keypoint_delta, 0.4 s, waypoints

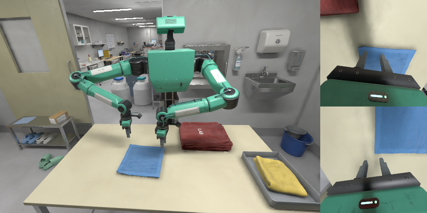R -235 581 829, 0 100 0, 3 0 -100, 36. L -1 590 725, 0 100 1, -27 1 -96, 40. Base. Camera 679, -2 42 91, 100 4 0

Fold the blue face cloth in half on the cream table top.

R500500500500500500500500500 L498494477503500498499500499 B500500500
